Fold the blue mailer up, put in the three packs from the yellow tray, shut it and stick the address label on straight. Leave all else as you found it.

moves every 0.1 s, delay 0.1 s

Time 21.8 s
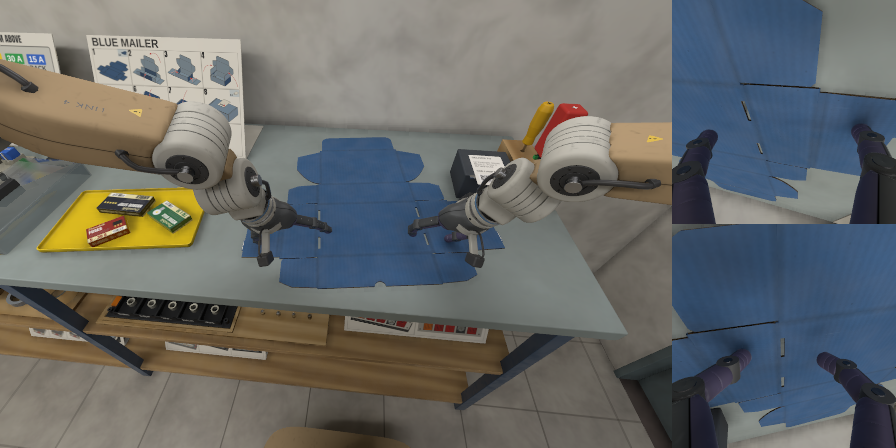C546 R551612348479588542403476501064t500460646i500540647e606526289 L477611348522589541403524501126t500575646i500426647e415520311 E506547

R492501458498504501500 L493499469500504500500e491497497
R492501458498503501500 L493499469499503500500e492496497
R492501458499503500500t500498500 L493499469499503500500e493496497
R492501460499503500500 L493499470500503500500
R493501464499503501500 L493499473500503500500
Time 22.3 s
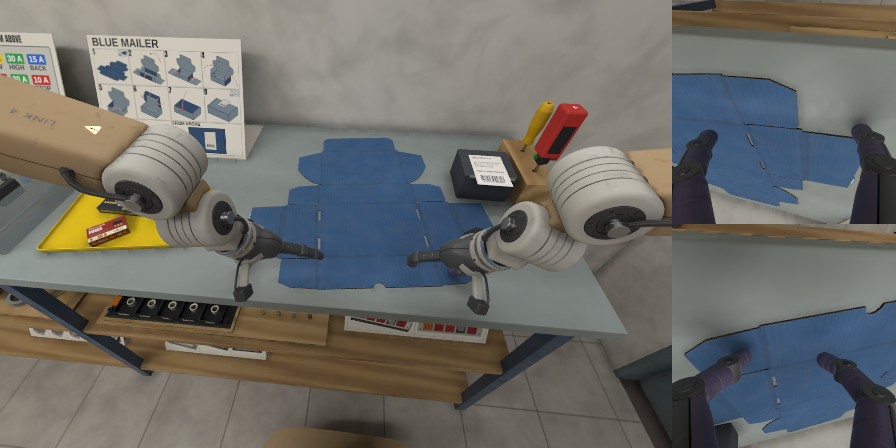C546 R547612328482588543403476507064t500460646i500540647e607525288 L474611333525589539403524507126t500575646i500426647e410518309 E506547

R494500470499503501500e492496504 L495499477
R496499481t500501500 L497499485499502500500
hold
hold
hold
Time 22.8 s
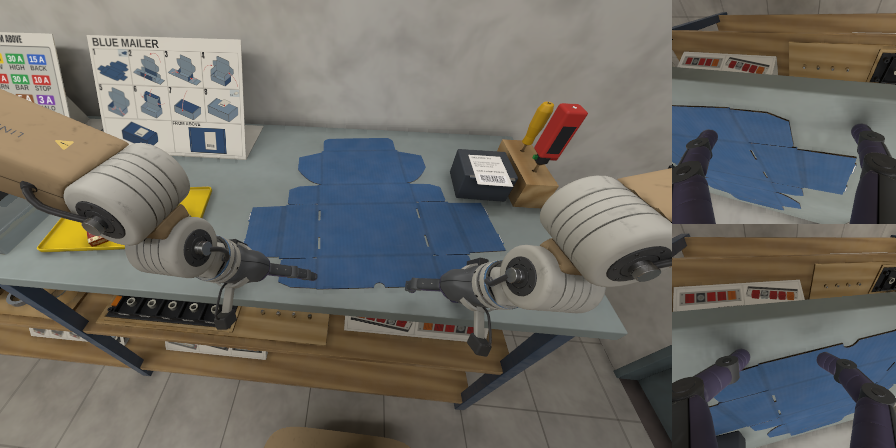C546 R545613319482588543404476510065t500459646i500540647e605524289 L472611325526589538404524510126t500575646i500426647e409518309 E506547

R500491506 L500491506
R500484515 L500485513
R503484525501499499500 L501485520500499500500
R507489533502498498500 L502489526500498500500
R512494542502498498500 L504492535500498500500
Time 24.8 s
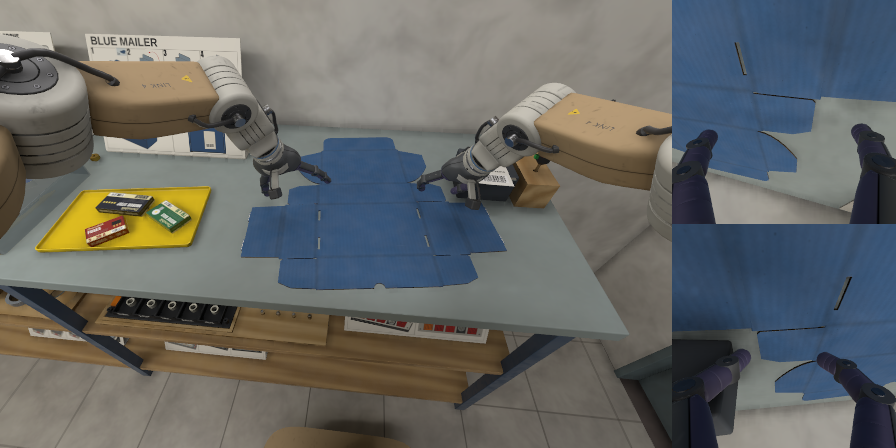C547 R563610386487586550401486498064t500459646i500540647e582534297 L478607385521589541403524498126t500575646i500426647e432526313 E506547

hold
hold
hold
hold
R500498496 L499498497
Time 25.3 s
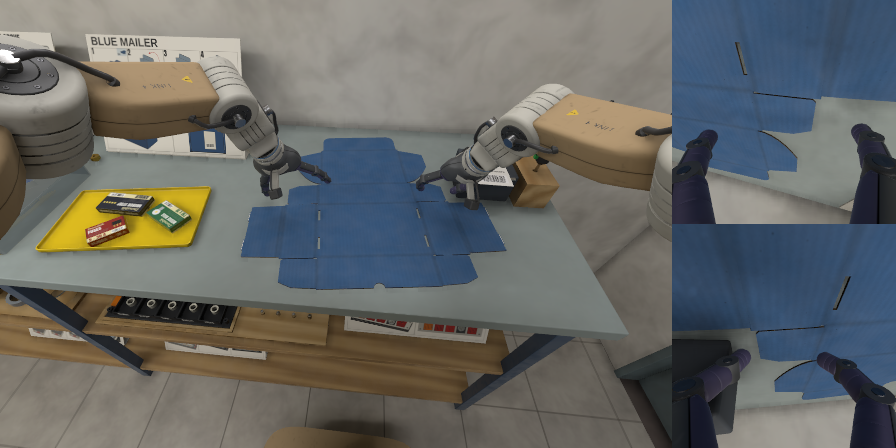C546 R562610386487586550401486498064t500459646i500540647e582534297 L478607385521589541403524498126t500575646i500426647e432526313 E506547

R500498495 L499498496
hold
hold
hold
R500503497 L500503498
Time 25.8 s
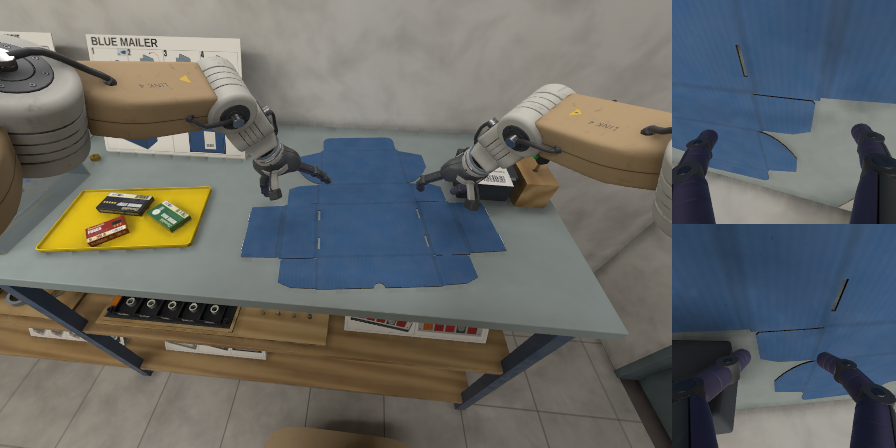C546 R562610386487585550401486498064t500459646i500540647e583534297 L478606385521589541403524498126t500575646i500426647e431526313 E506547

R501507496 L500507497
R501510496 L500510497
R501509494 L500509496
R499505485499501501500 L499505488500501500500e496499500
R498500474498502502500 L498501478500502500500
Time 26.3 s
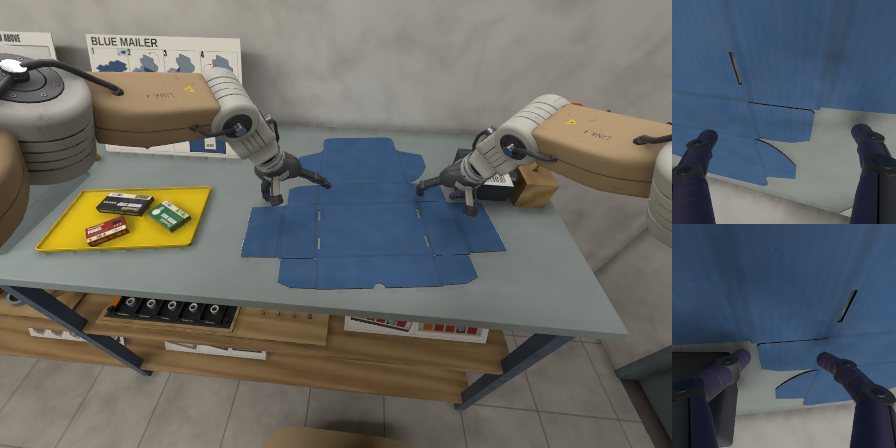C546 R563614385487586550401486498064t500459646i500540647e583536297 L478610384521589541403524498126t500575646i500426647e432528313 E506547

R498499466497503503500t500499500e528490493 L497498472500503500500
R498499465496503504500e525491493 L497499472500504500500
R498499466496503504500e522492492 L497499473500504500500
R497499467496502504500 L497499473499503499500
R497499467497502503500 L497498473499503499500
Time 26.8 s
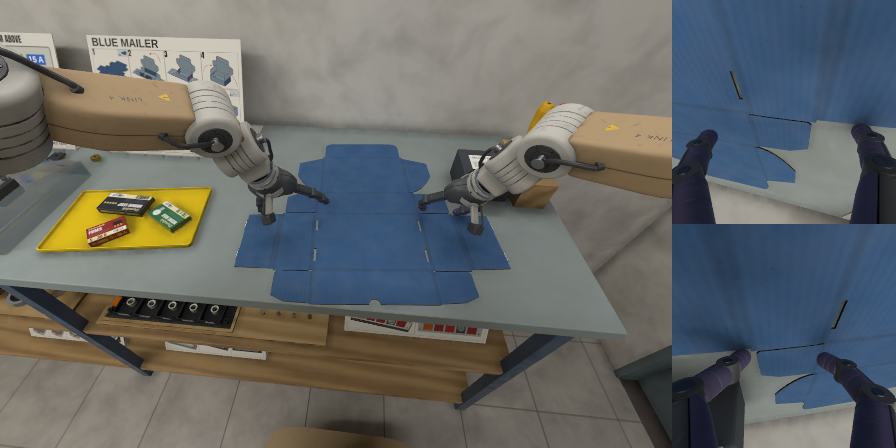C546 R561614370486587547402482504064t500459646i500540647e599530292 L476611371523589540403524504126t500575646i500426647e420524312 E506547

R497499467497503503500 L497499473499504500500
R498499467496503504500t500499501 L497499473500504500500
R498499468496503504500 L497499474500503500500
R498499467 L497499474
R497500468498501502500t500498500 L498499476499501500500
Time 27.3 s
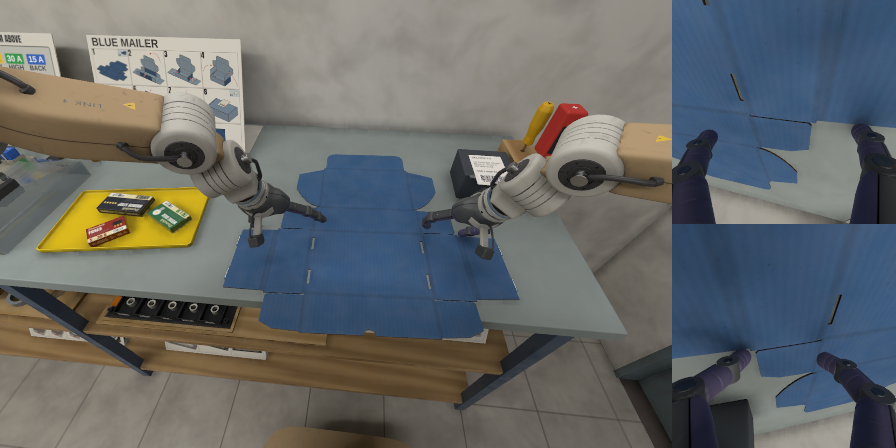C546 R560613356483588544403477509064t500460646i500540647e607529288 L475611359526588539403524509126t500575646i500426647e414522311 E506547

R497500469e510497493 L498499477e495496498
R497500470 L498499478e496496498
R497500470 L497499478e496497498
R497500473 L498498481
R499495486 L499493492
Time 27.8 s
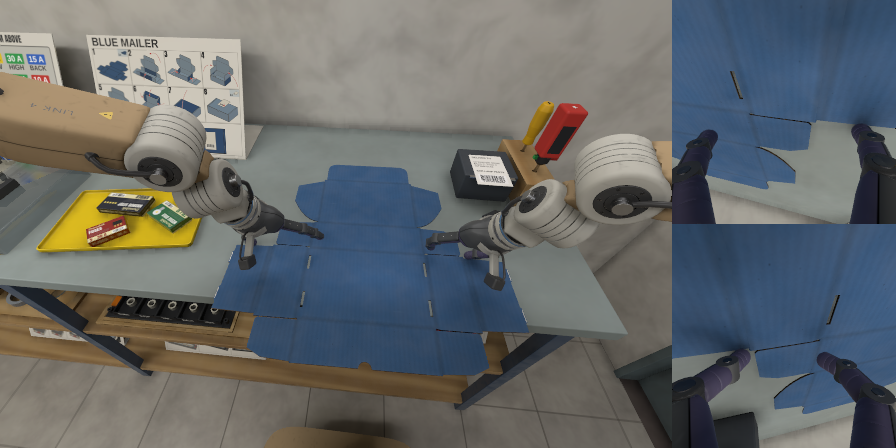C546 R559613341483588544403476510065t500459646i500540647e613527284 L474611348526589538403524510126t500575646i500426647e410520310 E506547

R500489501 L500488503
R502484509 L500484510
R503482510t500501500 L498482510
R506479508 L495479509
R507478506 L493479508
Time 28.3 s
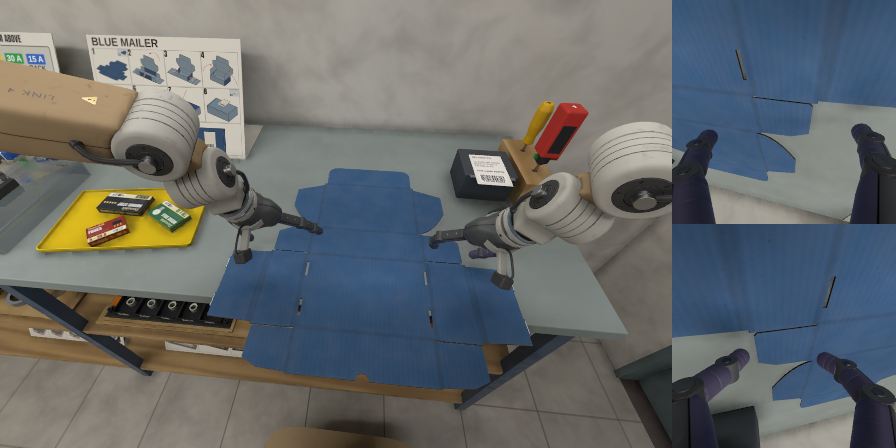C546 R559608341482589543404476510066t500458646i500540647e614524283 L474606349526589538403524509126t500575646i500426647e409517309 E506547

R505485503 L495485504
R503493501 L498493501
hold
hold
hold
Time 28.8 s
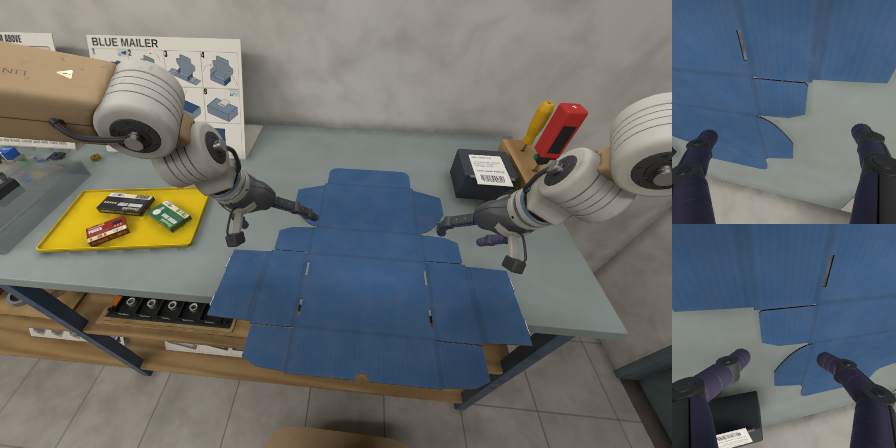C546 R562602343482589543404476510065t500459646i500540647e615522282 L472600352526589538403524510126t500575646i500426647e407514307 E506547

hold
R499499500 L500499499
L500499500
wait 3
Lt500502498i500486493
Lt500490503i500475485
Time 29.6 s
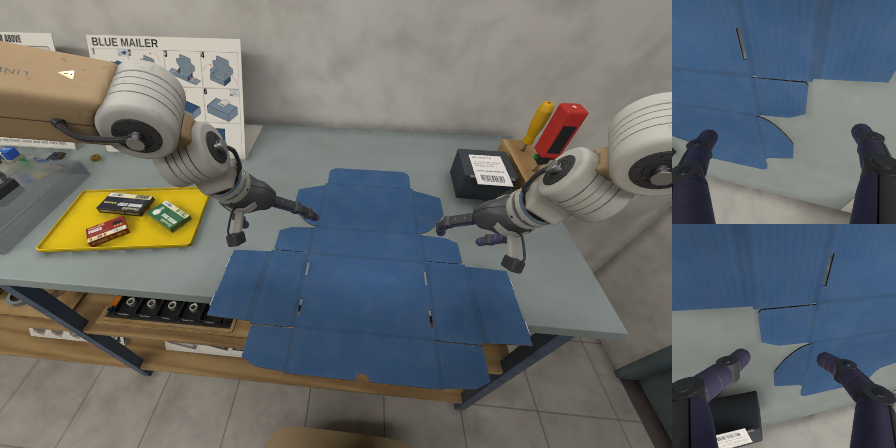C546 R561602343482589543404476510065t500459646i500540647e615522282 L472600352526589538403524510126t500575646i500426647e408514307 E506547

Lt500478507i500474483
Lt500478506i500482487
Lt500475504
Lt500472500
Lt500474500
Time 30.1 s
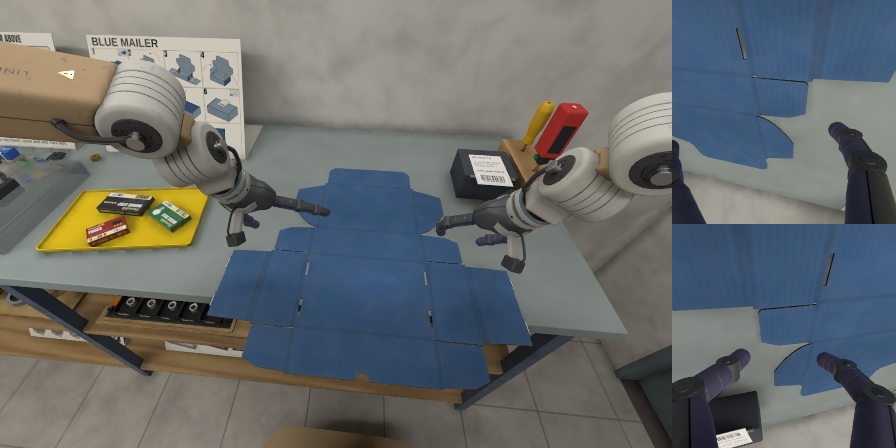C546 R561602343482589543404476510065t500459646i500540647e615522282 L472600352526589538403524510126t500550652i500398629e408514307 E506547

Lt500476498
Lt500477496
Lt500476493
Lt500476490
Lt500477487
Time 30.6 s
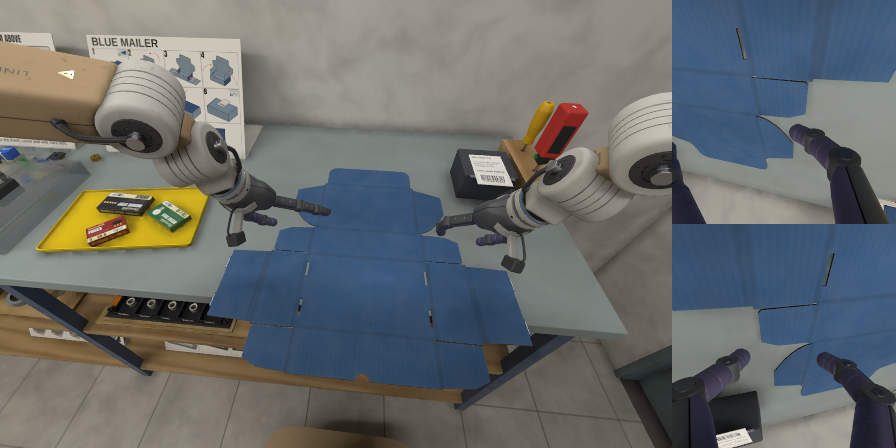C546 R561602343482589543404476510065t500459646i500540647e615522282 L472600352526589538403524509096t500509648i500397628e408514307 E506547

R499498498499501501500 L498499499t500478484
R494497492493508506500 L492502502t500481482
R488496485486515512500 L485506505t500486484
R485496480482519516500 L481508506t500491485
R485496479481520517500e501503500 L480509506t500495486e488506497
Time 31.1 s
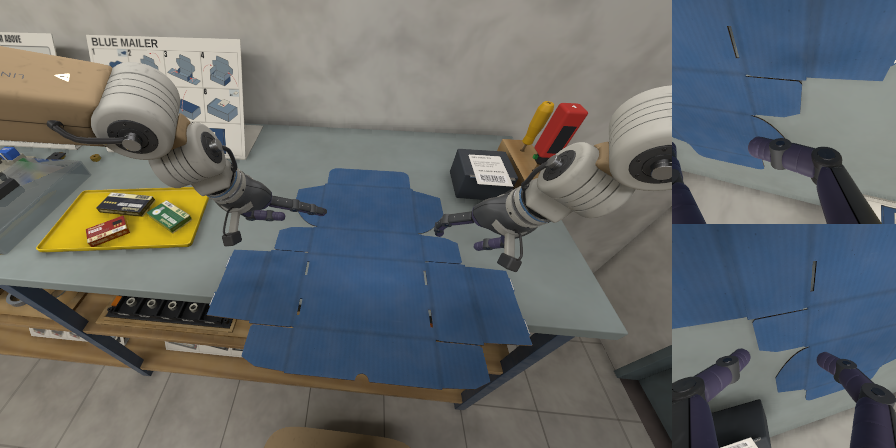C546 R559602340479591537408469523065t500459646i500540647e614522282 L469601353526589538403524509063t500476625i500397628e405515307 E506547

R486496479481520517500e503504499 L480508506t500498488e489504496
R486496479481519517500 L480507507t500499491
R486497479481519517500 L480508507
R486497480481519517500 L481508506t500501497
R483499479481519517500 L481508506
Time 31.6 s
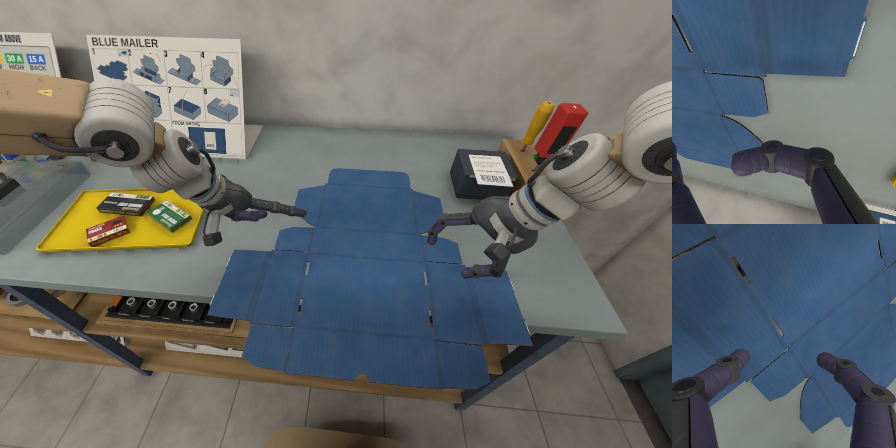C546 R551601330461590517434460564065t500459646i500540647e617525281 L459606357526589538403524510058t500471607i500397628e399518305 E506547

R480500481482519517500 L481508506t500502500
R473504484483518515500 L481508507t500502499
R466508487484516514500 L481508506t500502499e490514497
R461511489485515514500 L483508506502500501500t500501498e492515498
R459512490486516514500 L484509505503500503500t500501498e496509499
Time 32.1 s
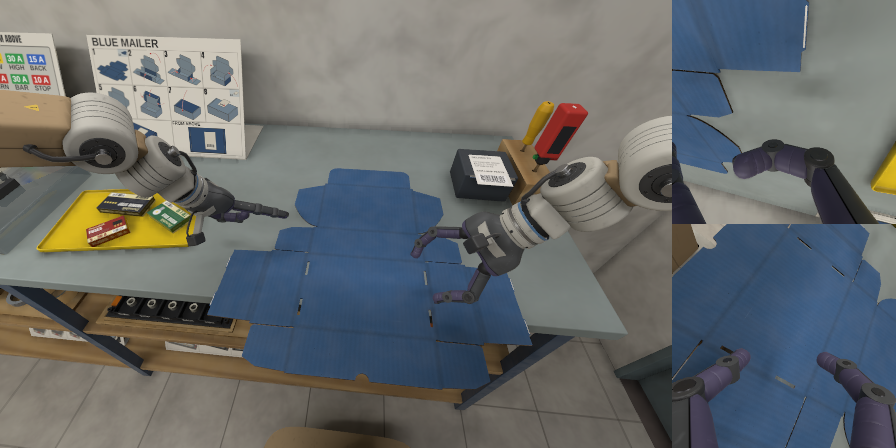C546 R536603320439579506473473592065t500459646i500540647e619537280 L449612361526589538403524510061t500474605i500397628e392525302 E506547

R459513490486516514500 L487509505504500504500t500500497e500507501
R460512490486515514500 L489509504504499505500t500500497
R459513490486515514500 L490509503504499505500t500500497
R462511491487515513500e487529502 L492508503504499505500t500501497
R475508493492510508500e491519501 L495505502t500501497
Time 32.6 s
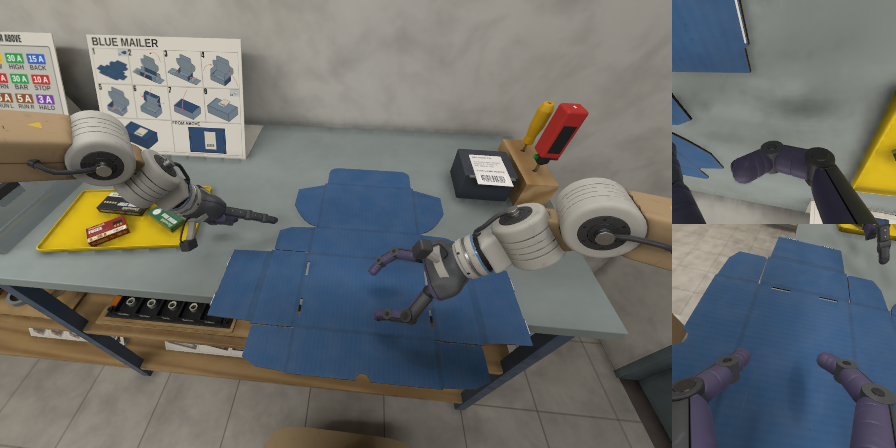C546 R515609316423564506503495600065t500459646i500540647e613553282 L442617364519588544402516510061t500474601i500397628e392527303 E506547

R491502497497504503500 L498501500t500501497
R499499499500501501500 Lt500501497
Lt500501497
hold
hold
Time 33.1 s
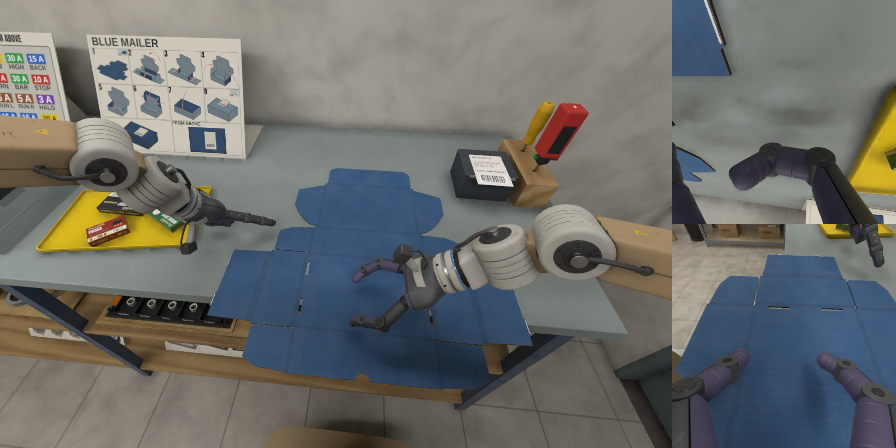C546 R510611315421560507510501599065t500459646i500540647e613555282 L441618365517588545402514510062t500476596i500397628e392528303 E506547

R501499499
R502500499
hold
hold
hold
R500504499 L501500499
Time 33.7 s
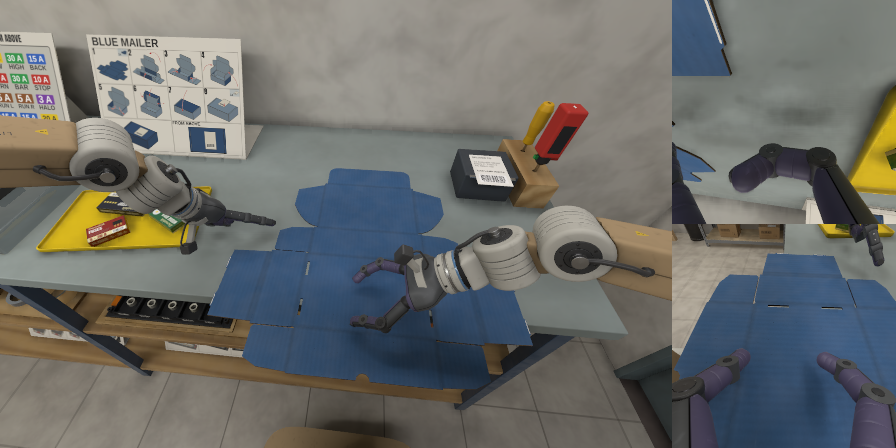C546 R511611315421560508510501599065t500459646i500540647e613555281 L441618365517588545402514510063t500476595i500397628e392528303 E506547

R501509499 L501502499
R501512498 L501503499500500499500
R501511498501500500500 L501502499
R501506498507500499500 L501502499500500499500
R501502497512500499500 L501502498500500499500
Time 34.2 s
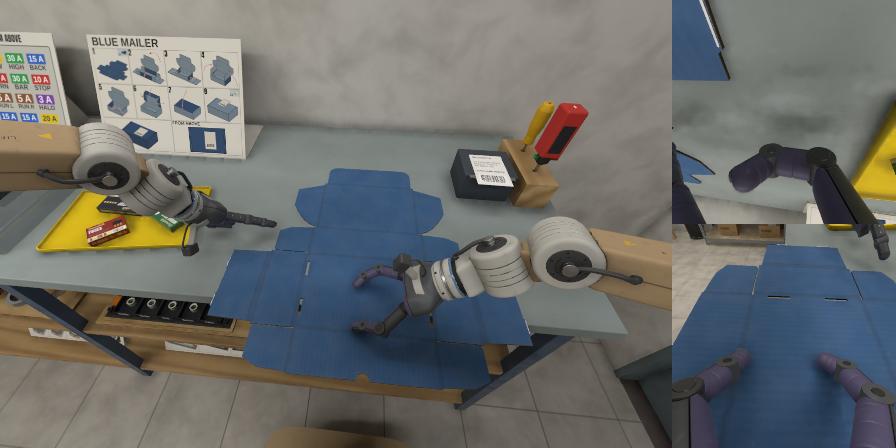C546 R511615315421560508510499600065t500459646i500540647e612558281 L442620365518587545402515510063t500476595i500397628e392529303 E506547

R501502497515501498500 L501502498500500498500
R501502497516501498500 L504502499
R501502497516500498500 L518501498
R501502497515500498500t500501500i500501500 L533500496500500499500
L542499495
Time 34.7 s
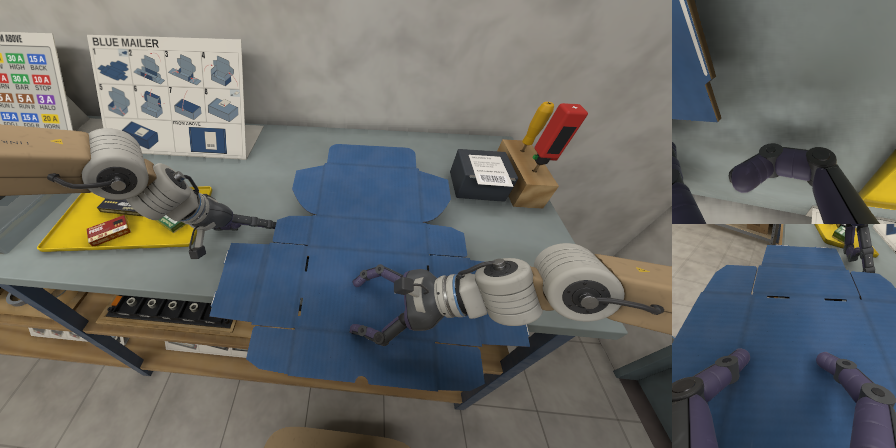C546 R511615315422558524509474596065t500458646i500540647e616561277 L446622365520587545402517510063t500476595i500397628e394530304 E506547

L544499495e533501515
R502502501494501500500t500501500i500501500 L544499495501500499500e533500515
R502503502487500500500 L541499495i500499499
R502503503483500501500t500501500i500501500e492490512 L527499496
R501504503482500501500
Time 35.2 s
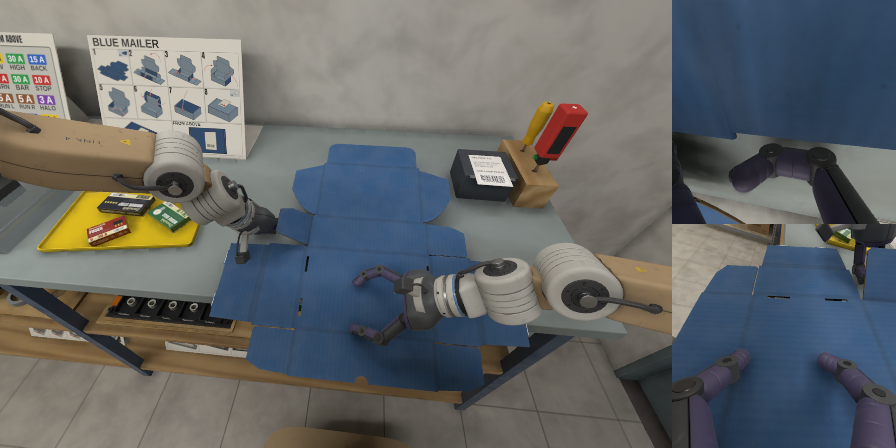C546 R511615315421559518510482598065t500459646i500540646e615559278 L468622363521587545402518510060t500476595i500399631e410532311 E506547

R500504502481500501500 Li500494495
R500505501481500500500i500503502 L502496498499501498500i500489490
R500507499486500499500 L503495497496501493500i500487488
Rt500499500 L504494495494502488500
Ri500506503 L506492492493503485500i500490490
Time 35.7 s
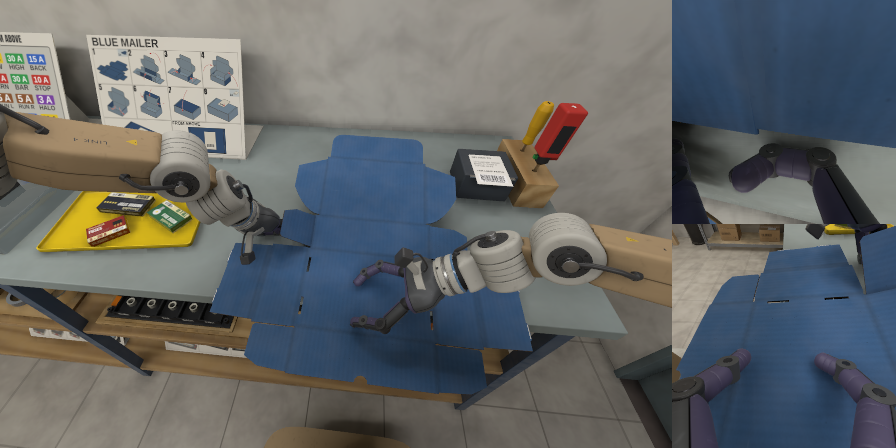C546 R511614316420559507510502599061t500460646i500537645e612557281 L468623362524587542403523509059t500476595i500401632e410532311 E506547

L507491488492503484500i500491491
Ri500508504 L508491484491504483500i500490491
Ri500510504 L508491481490506484500i500488489
Ri500513504 L506490480490507487500i500485486
Ri500517504 L505491479489507490500i500485485
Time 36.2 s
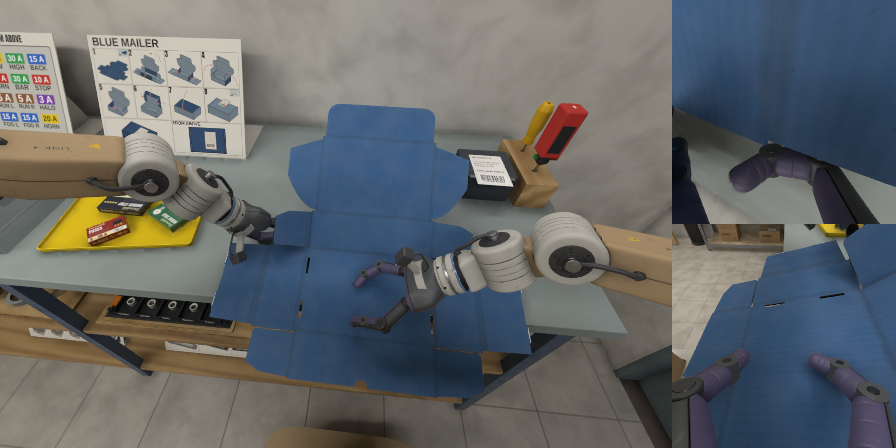C546 R511613316419559507510502599054t500459646i500529645e613557281 L472621355548584525412547507058t500476595i500402633e399536307 E506547

Ri500522504 L503492478489508494500e496497498
Ri500526504 L503492479490508497500i500489489e501494501
Ri500529503 L503493485494507499500i500495495e503493501
Ri500532503 L502495491498504499500i500496496
Ri500535502 Li500499498
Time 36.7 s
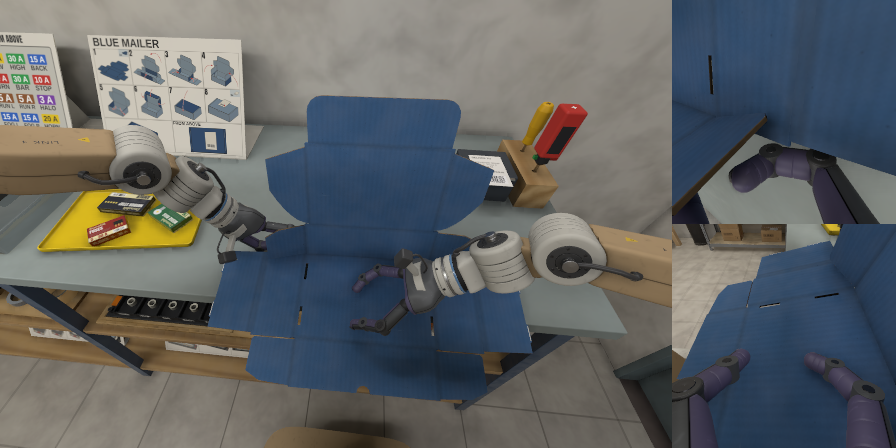C546 R511615315420559505509503600054t500459646i500529646e612557282 L472619347553585509415552507060t500476595i500399631e398534307 E506547

Ri500536500 Li500502500
Ri500530498 Li500501500
Ri500527497 Li500496496
L495499505504500502500i500489491
Ri500519498 L487500518509497506500
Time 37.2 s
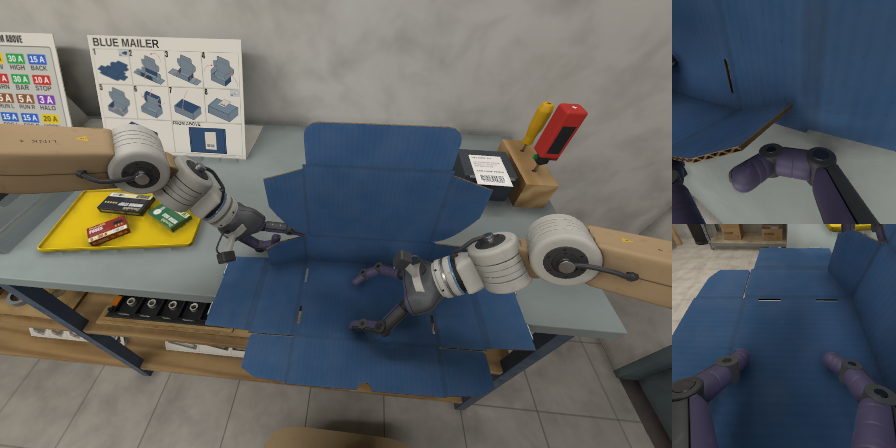C546 R511615315420560505509504600072t500459646i500548647e612557282 L472619347553584509415552507057t500476595i500402632e398534307 E506547

Ri500516499 L477501525512496510500i500491492
Ri500511499 L469503524512496514500i500492492
Ri500509499 L465502516510497515500i500493492
R502506500497501499500i500507500 L463500507508498515500
Ri500506500 L468496498506499512500i500499499
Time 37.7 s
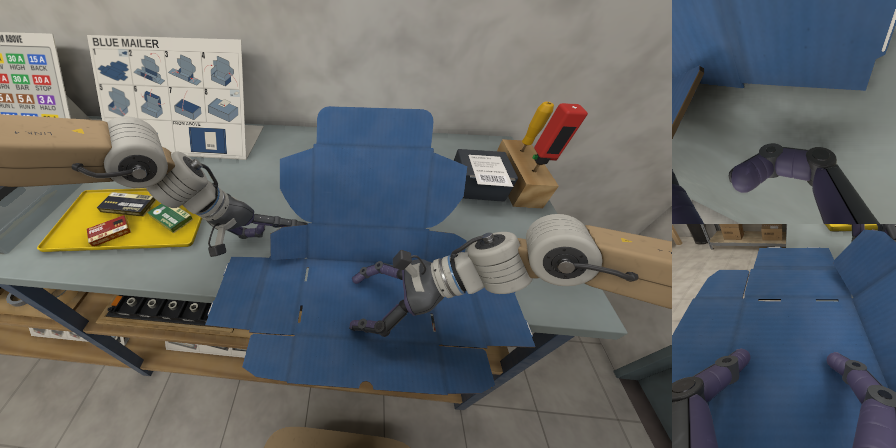C546 R511615316420560505509503600075t500459646i500550647e612557282 L459620358534590526406533509071t500476595i500389620e398531307 E506547

Ri500504500 L479490489505499508500i500507507e491488494
Ri500502500 L493484485503500505500i500511511e494486495
Ri500501501 L507480483i500514512e500485498
Ri500499501 L518481484i500515511e507488502
Ri500498501 L526483486i500510506e515488506
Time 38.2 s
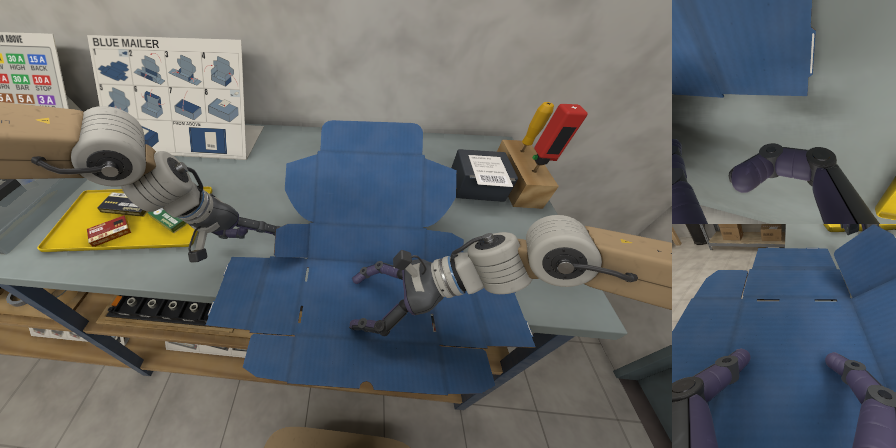C546 R511615316420559506510503600073t500459646i500548647e612558282 L454614352525591532403522510054t500476595i500405635e396524304 E506547

Ri500497501 L530489490i500498498
Ri500495501 L532494493i500484488
Ri500494501 L532501497
Ri500493500 L531507501i500485487
Ri500492500 L529513506i500489488
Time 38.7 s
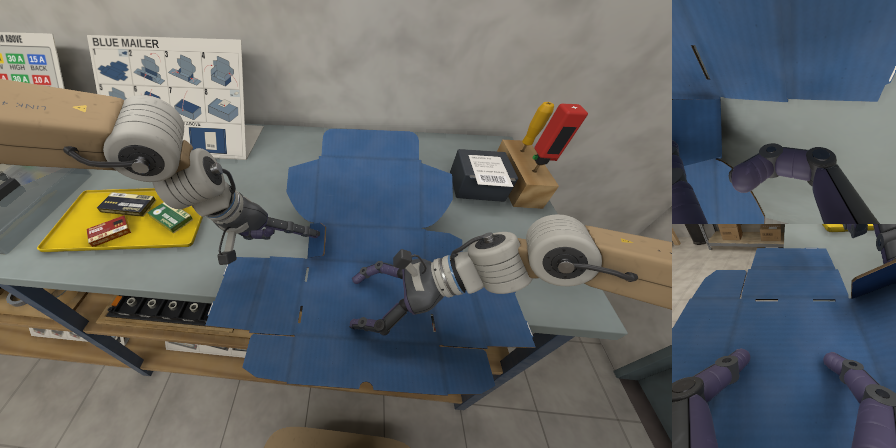C546 R511615316420559506510503599072t500459646i500547647e612558282 L470613349524592532403522510065t500476595i500394626e408523310 E506547

Ri500491500 L525517509i500495494
Ri500490500 L518515507i500501501
Ri500489500 L509508503i500504504
Ri500488500 Li500503502
Ri500487500
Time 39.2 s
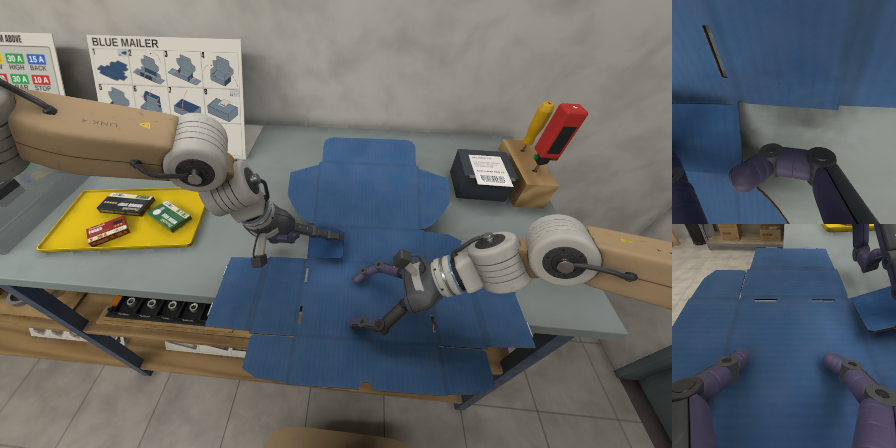C546 R511615316420559506510503599071t500459646i500546647e612558281 L477618352524592531403522510064t500476595i500395627e416527312 E506547

Ri500486500
Ri500485499 Li500497497
Ri500485499
Ri500484499 L493494497
Ri500484499 L480486491i500498498
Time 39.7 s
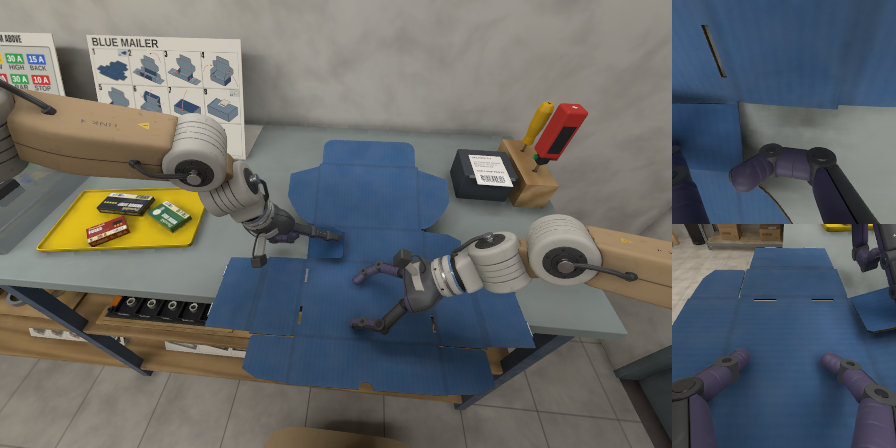C546 R511615316420559506510503599068t500459646i500544646e612558281 L477618352525592532403522510063t500476595i500397629e415527312 E506547

R501505495 L467480488e467485488
Ri500485499 L459482490e464487485
L454487493e462491482
L452492495
R500502495 L456497489497500498500i500499499
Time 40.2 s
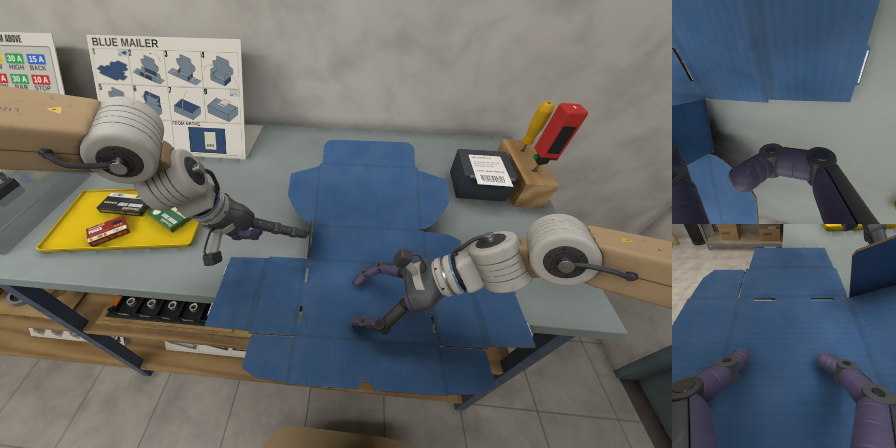C546 R511615316420559506510503599064t500459646i500539646e612557281 L459611348524592532403522510063t500476595i500397629e399522306 E506547

R500496495 L466503475493501495500
R501491499i500492500 L475507461491502492500
R501487506500499500500i500499501 L480508452490502491500i500499499
R501490513502498500500i500509501 L483508450489502490500e469510469
R501495521503497500500i500510501 L485509450489503490500e472511468
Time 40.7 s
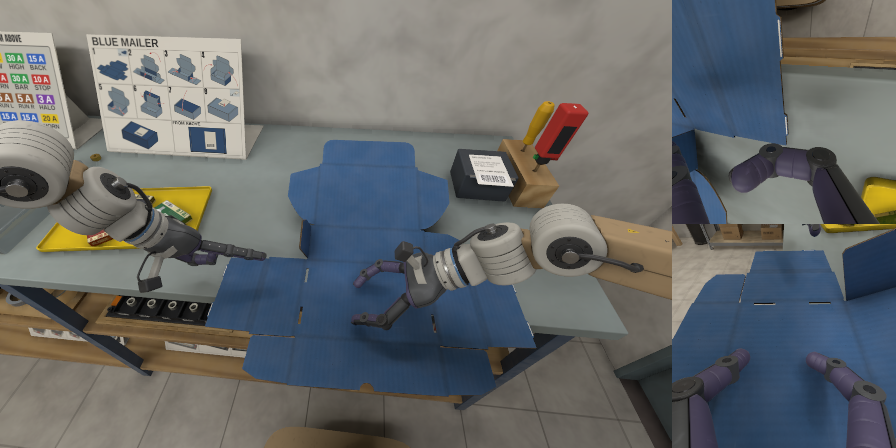C546 R512612318420560505509504600056t500459646i500532647e611555283 L443614329537591518407536508062t500476595i500397629e376527288 E506547

R502500523503498500500i500509500 L486510449489503490500i500499499e473519465
R502506515503499499500 L488514449490503491500
R502510507 L493518451491503491500
R501512501 L498522452493503491500
R501511500 L500528455494503491500
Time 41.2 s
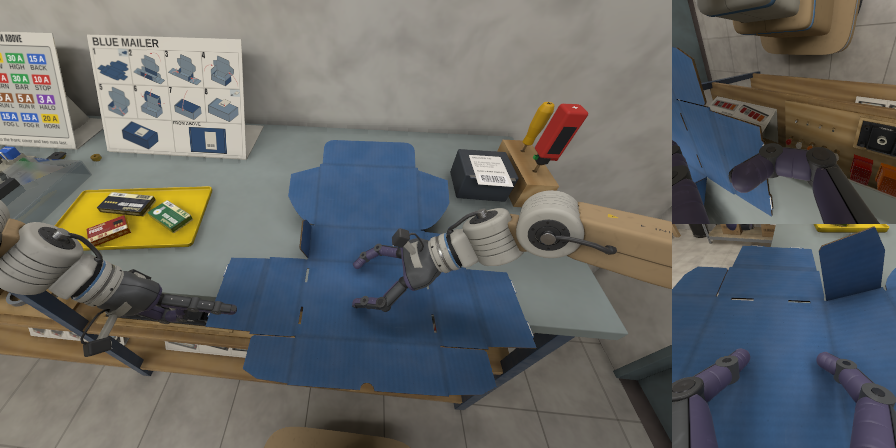C546 R512615326421561505507500600065t500459646i500540647e608555285 L438621306551586503414551506062t500476595i500398629e366534274 E506547

L501532463495503492500e497519489
Rt500501500 L503538473496502493500
L507541484498501495500
L515535492500500497500
L528522496
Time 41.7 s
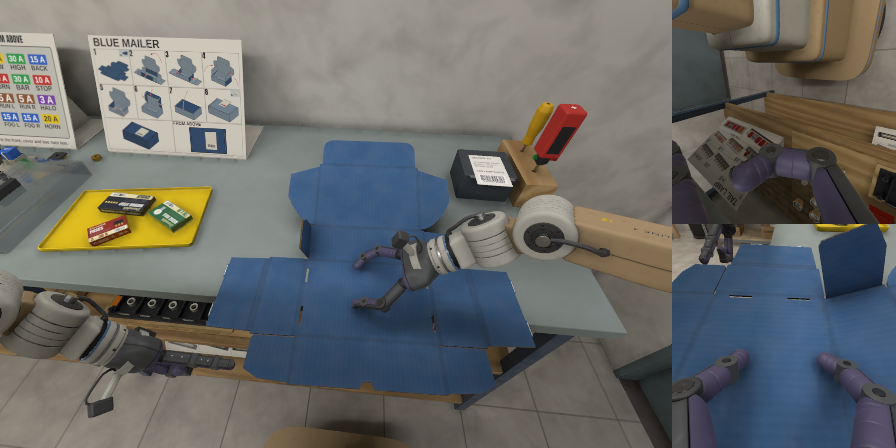C546 R512616326420560505506500600065t500458646i500540646e607556286 L440640292561579495421561505062t500476595i500398629e365544271 E506547

L538509497
L546501497
Rt500502501i500502501 L548497496
L549496496
L539497497e524511525
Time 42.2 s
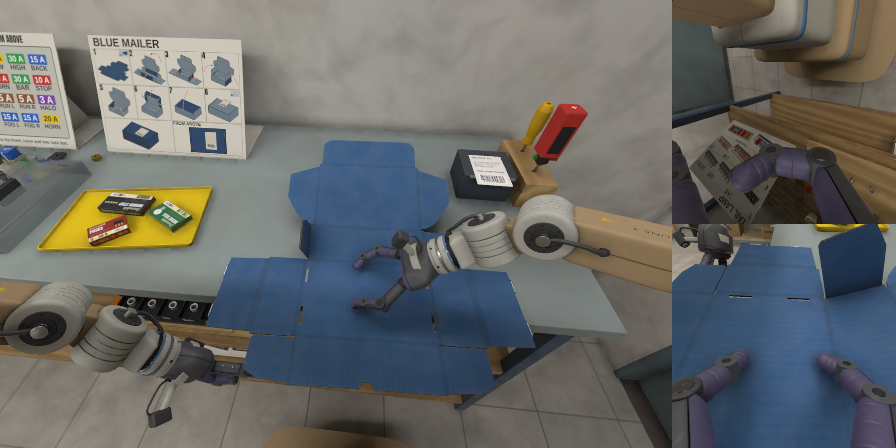C546 R512616326420560505506500600065t500458646i500540646e607556286 L464644290561579495421562505062t500476595i500398629e376554286 E506547

Rt500503500 L521498498
Ri500502501
hold
hold
Ri500502501 L499487500500500501500
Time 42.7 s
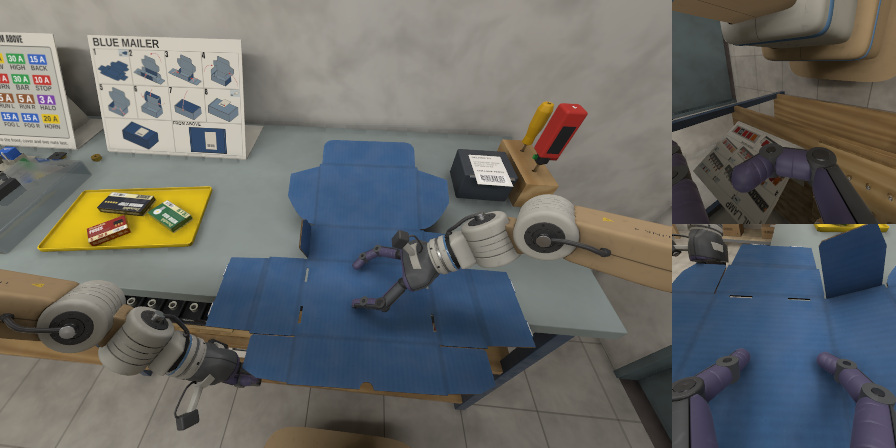C546 R512615326420560505506500600065t500459646i500540647e607556286 L469643290561579496421562505062t500476595i500398629e380555290 E506547

L499474500500500503500
L499465501500500507500
L500463503501500510500i500497497
L502460508501501514500
Rt500503500i500502500 L504460512501501517500e537453538
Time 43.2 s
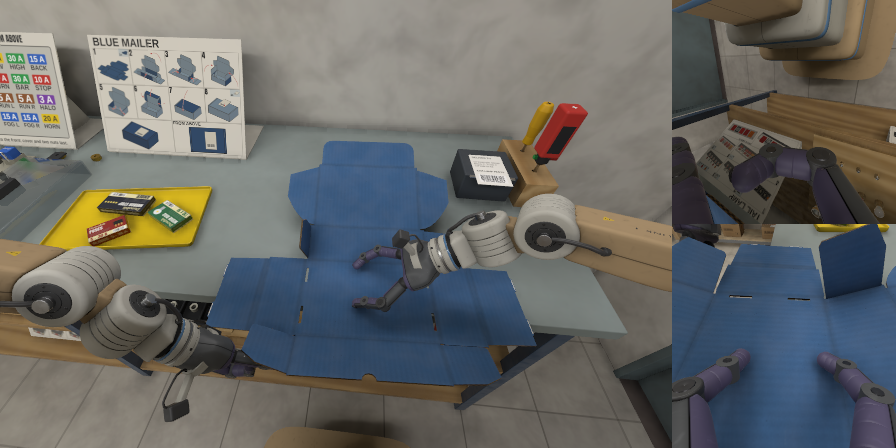C546 R512615326420560505506501600065t500459646i500541647e608556286 L468630291553585496415553505056t500476595i500404635e380547293 E506547

L505462518501500518500
L504467523501499517500
L504474525501499514500i500492492
R500506497500500499500t500500501i500499500 L504480527501499512500
Rt500499500i500498500 L503490529500500508500
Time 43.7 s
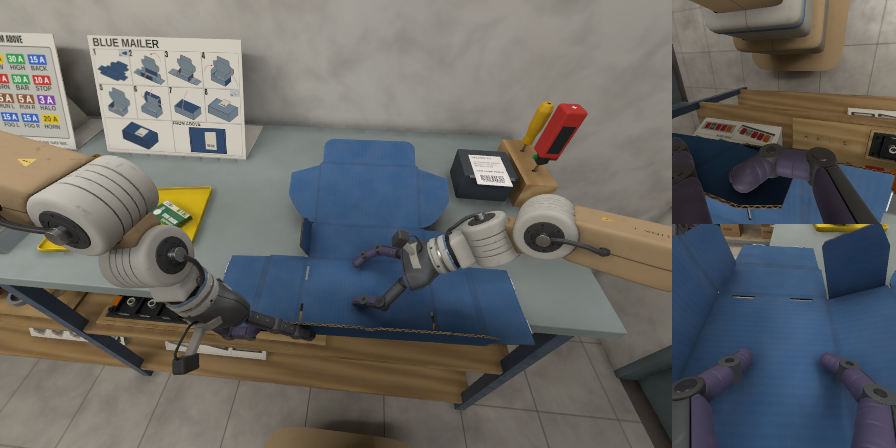C546 R512616326420560505507500600065t500462646i500543647e607556286 L468615302526597499404526507058t500476595i500401633e401524308 E506547

Rt500498500 L501497525i500493493
Ri500497500 L489501506500499500500
Rt500497500i500496500 L477503485500498498500
Rt500496501 L469508474e465508484
Ri500495501 L468514474499498498500e468511482
